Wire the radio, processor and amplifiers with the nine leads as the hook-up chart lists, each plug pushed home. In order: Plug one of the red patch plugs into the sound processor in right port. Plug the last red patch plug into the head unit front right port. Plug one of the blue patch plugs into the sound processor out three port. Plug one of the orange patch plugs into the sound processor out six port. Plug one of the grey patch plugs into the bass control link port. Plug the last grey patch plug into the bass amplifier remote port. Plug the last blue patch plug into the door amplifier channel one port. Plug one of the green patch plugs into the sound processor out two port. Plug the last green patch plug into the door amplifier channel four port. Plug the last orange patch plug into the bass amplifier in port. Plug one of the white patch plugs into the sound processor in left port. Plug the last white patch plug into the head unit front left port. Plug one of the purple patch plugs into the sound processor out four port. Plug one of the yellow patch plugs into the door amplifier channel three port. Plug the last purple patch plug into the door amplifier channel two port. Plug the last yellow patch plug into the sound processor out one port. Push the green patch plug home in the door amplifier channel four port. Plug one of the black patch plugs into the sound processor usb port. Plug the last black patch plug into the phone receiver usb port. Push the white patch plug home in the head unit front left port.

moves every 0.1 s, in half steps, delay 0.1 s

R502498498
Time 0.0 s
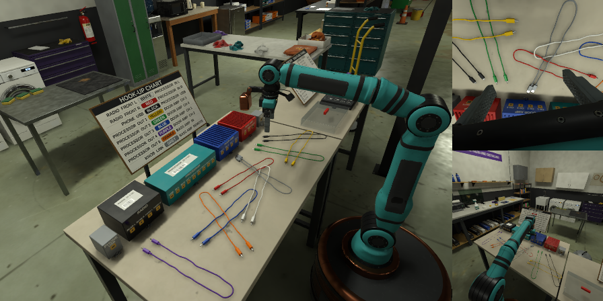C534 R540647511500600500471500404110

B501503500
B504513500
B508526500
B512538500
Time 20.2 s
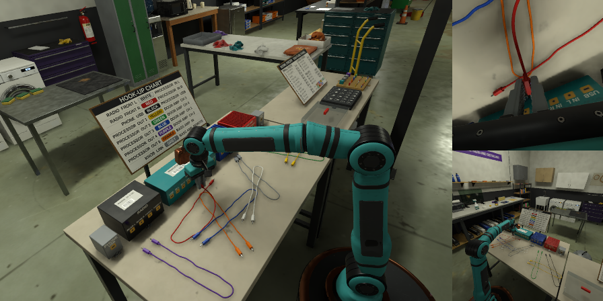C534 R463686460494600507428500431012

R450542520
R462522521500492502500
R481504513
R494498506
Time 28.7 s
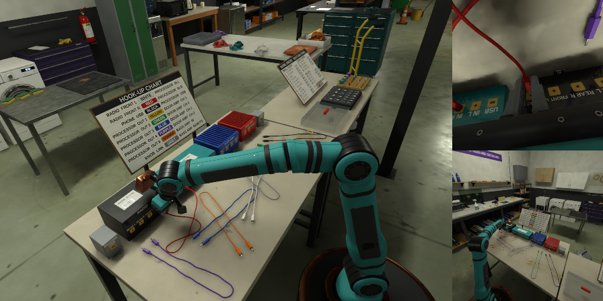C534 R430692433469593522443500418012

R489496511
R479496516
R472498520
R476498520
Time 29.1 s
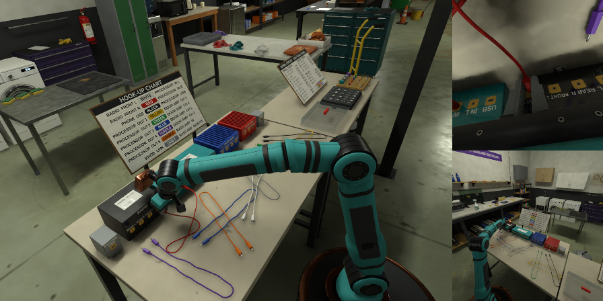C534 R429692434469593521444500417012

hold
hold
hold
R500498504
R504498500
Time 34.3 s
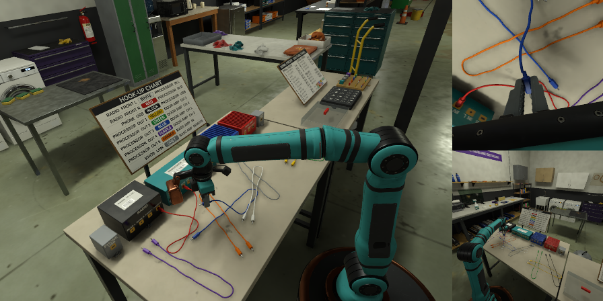C534 R472679432499600499528499404012

R508512657502586500500
R506522657502582500500
R502532649502576500500
R497544638502568498500
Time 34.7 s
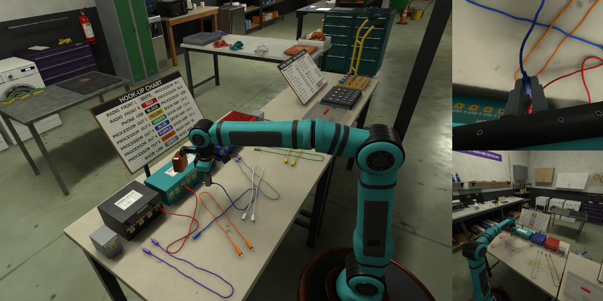C534 R473680460499600499475499403012

R487558609502550498500
R474566578502530500500
R468550548
R468528530502504500500
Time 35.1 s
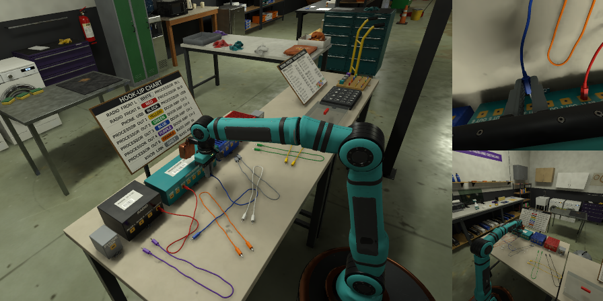C534 R471689481500600499444499417012

R481508515
hold
R500498500
hold
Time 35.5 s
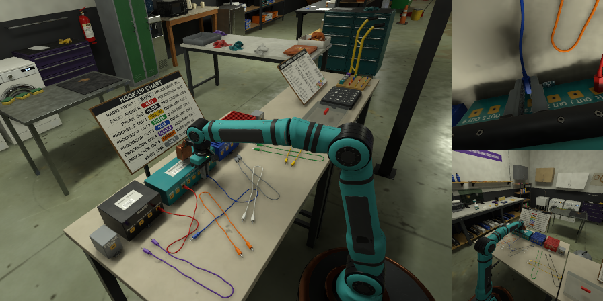C534 R467694485500600500443500418012

hold
R500498498
hold
R500498496
R500496496
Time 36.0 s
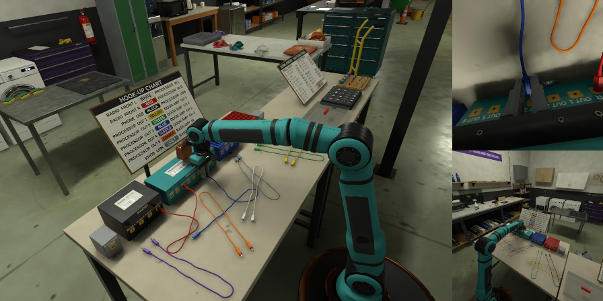C534 R467693485500600500443500418012

R500496496
hold
hold
R498498500
R496498504
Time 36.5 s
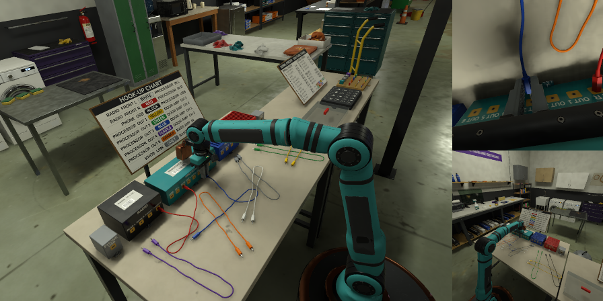C534 R466693485500600500443500418012

R492498505
R487498509
R479498514
R472498520
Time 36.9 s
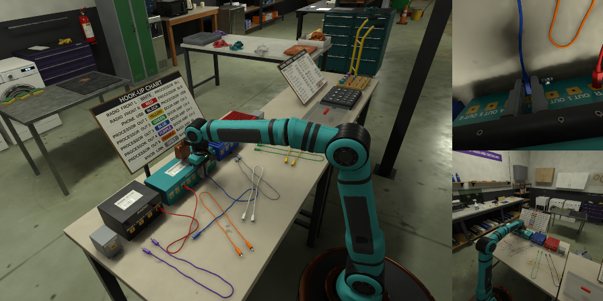C534 R465693486500600500443500418012

R477498516
hold
R492498503
R494498504
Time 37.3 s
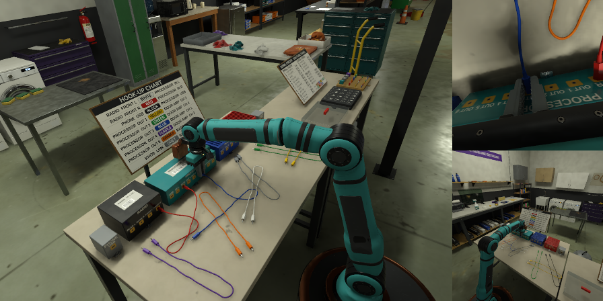C534 R462693488501600500443500418012

R498498500
R502498496
R504498496
hold
hold
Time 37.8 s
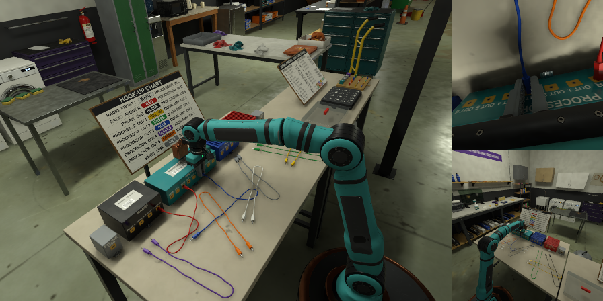C534 R462693488500600500443500418012

R504498496500500500516
hold
hold
hold
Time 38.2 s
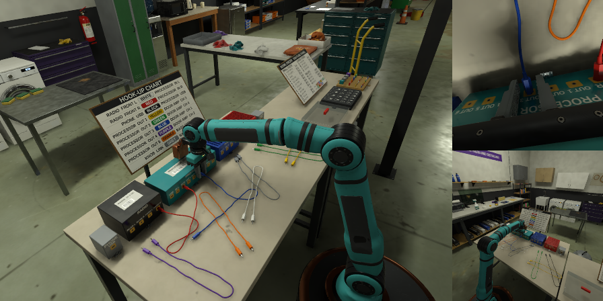C534 R462693488500600500443500418028

R500494498
R504482496
R509466491500498500500
R522444470500482500500
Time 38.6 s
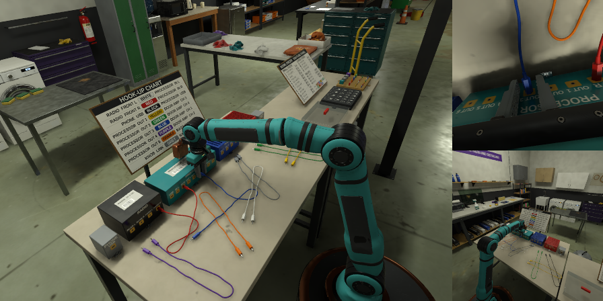C534 R463692487500600500443500418028

R536434447500460500500
R549448418500434500500
R554472402500416500500
R554492394500408500500
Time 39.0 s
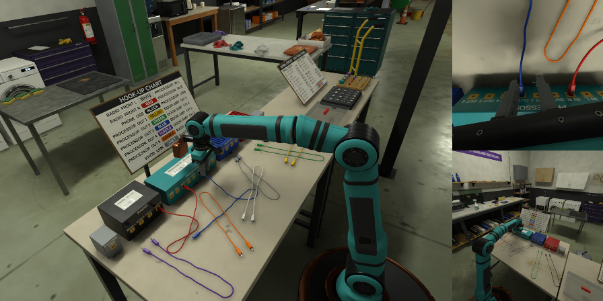C534 R469683477500600500467500406028

R557498392500404500500
R557498392500404500500
R557498390498402500500
R557498390498402498500
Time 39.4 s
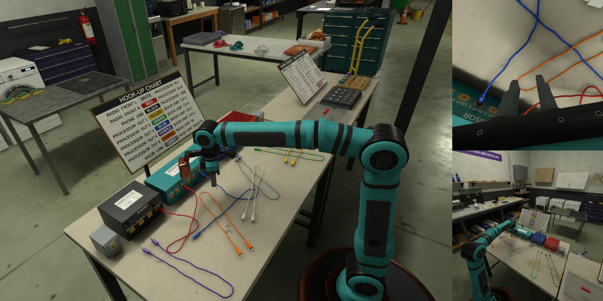C534 R479682458500600501525501403028

R557498390498402498500
R557498392498404500500
R557498392498404500500
R557498392498404500500
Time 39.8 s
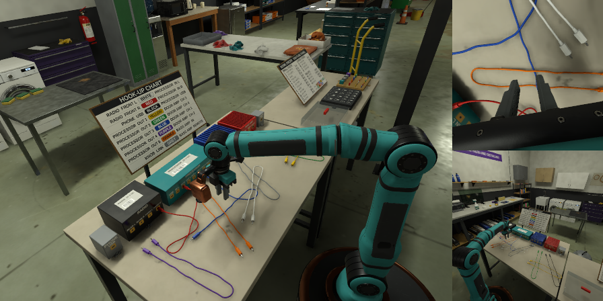C534 R488682439500600501576501435028

R557498390500404500500
R557498390498404500500
R557498390498404498500
R557500392498404498500
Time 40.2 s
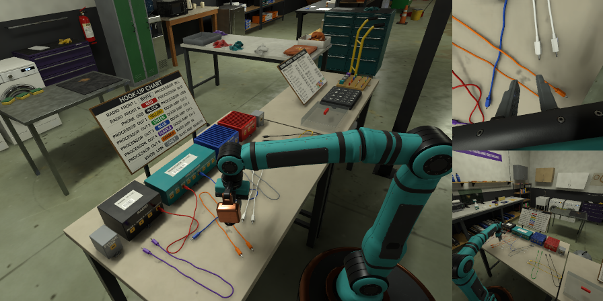C534 R498682420499600501599501489028

R554506396500406498500
R547528409498418500500
R538550429498436500500
R521560458498462500500
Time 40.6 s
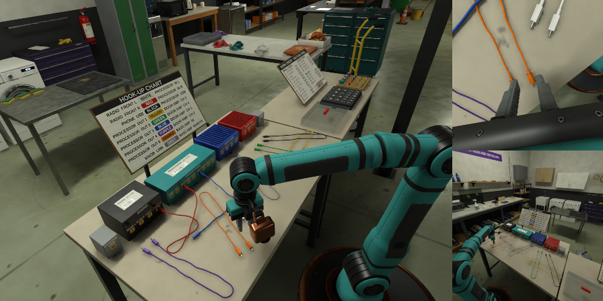C534 R507685402500600501590500543028

R512552481
R502530496
R502512500
hold
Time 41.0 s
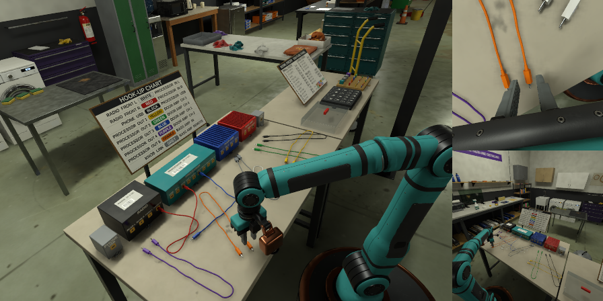C534 R509694398500600500585500553028

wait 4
R502498502
hold
hold
hold
R502514500500504500500
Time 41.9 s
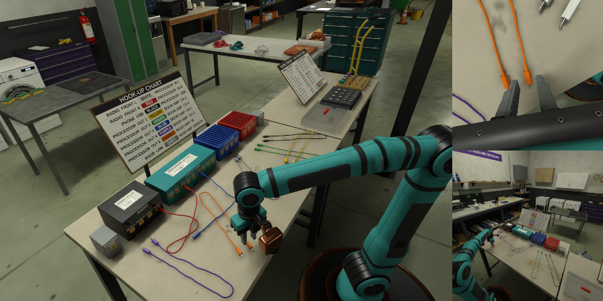C534 R509694399500600500585500553028

R502528500500510500500
R500538500
R500536500
R502524500
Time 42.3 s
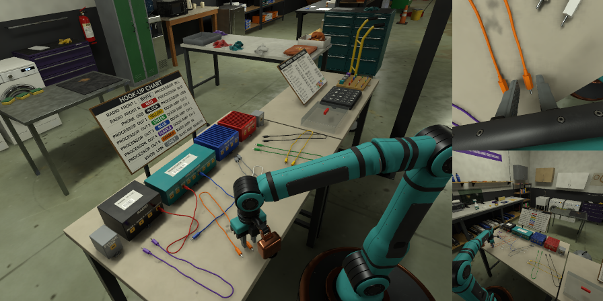C534 R509699399500600500587500549028

R502514500500500500472
R504504500
hold
hold
